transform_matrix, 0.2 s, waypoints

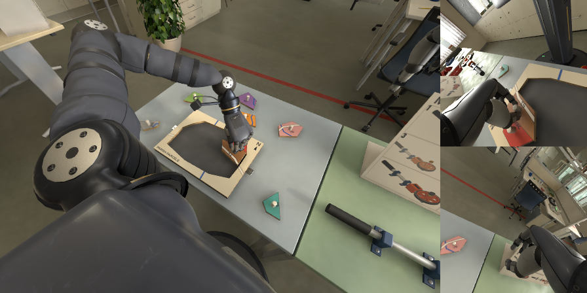R 611 13 331, 0 0 -100, 100 0 0, 12, tips 15 28 124, 16 66 126, 6 43 74, -10 40 66, -21 39 60. L 376 263 54, 0 0 -100, 29 96 0, 3, tips 15 -33 124, 16 -58 126, 7 -45 67, -10 -41 59, -21 -41 54. Base. Head 45 55. Camera 101 51 561, 40 41 -82, 71 -70 0
right matrix: 0.000 1.000 -0.001 0.611 1.000 0.000 0.000 0.013 0.000 -0.001 -1.000 0.331; gripper: 0.012; thumb: 0.015 0.028 0.124; index: 0.016 0.066 0.126; middle: 0.006 0.043 0.074; ring: -0.010 0.040 0.066; little: -0.021 0.039 0.060
left matrix: -0.957 0.289 -0.001 0.376 0.289 0.957 -0.004 0.263 -0.001 -0.004 -1.000 0.054; gripper: 0.003; thumb: 0.015 -0.033 0.124; index: 0.016 -0.058 0.126; middle: 0.007 -0.045 0.067; ring: -0.010 -0.041 0.059; little: -0.021 -0.041 0.054
base: 0.000 0.000 0.000
head: 0.789 0.962

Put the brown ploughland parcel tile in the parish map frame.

right matrix: 0.000 1.000 -0.001 0.610 1.000 0.000 0.000 0.013 0.000 -0.001 -1.000 0.331; thumb: 0.015 0.027 0.125; index: 0.015 0.066 0.126; middle: 0.006 0.044 0.074
left matrix: -0.961 0.277 -0.004 0.377 0.277 0.961 -0.026 0.263 -0.004 -0.026 -1.000 0.053; gripper: 0.000; thumb: 0.015 -0.038 0.123; index: 0.016 -0.052 0.124; middle: 0.007 -0.045 0.066; little: -0.021 -0.040 0.055
